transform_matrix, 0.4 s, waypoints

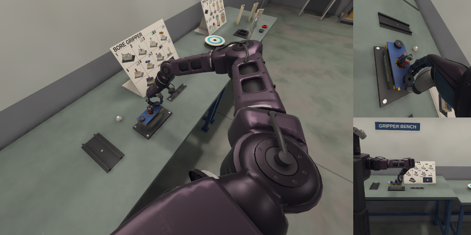R 517 -224 103, -5 -9 -99, 51 85 -10, 28, tips 13 18 105, 20 59 105, 5 59 106, -9 33 55, -18 33 50. Base. Camera 108 -46 618, 45 -33 -83, -60 -80 0
matrix: -0.860 0.508 -0.052 0.517 0.511 0.855 -0.089 -0.224 0.000 -0.103 -0.995 0.103; gripper: 0.028; thumb: 0.013 0.018 0.105; index: 0.020 0.059 0.105; middle: 0.005 0.059 0.106; ring: -0.009 0.033 0.055; little: -0.018 0.033 0.050
base: 0.000 0.000 0.000

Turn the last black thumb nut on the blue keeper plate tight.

matrix: -0.733 0.676 -0.071 0.517 0.680 0.729 -0.084 -0.225 -0.005 -0.109 -0.994 0.101; gripper: 0.020; thumb: 0.013 0.019 0.105; index: 0.020 0.051 0.105; middle: 0.005 0.054 0.105
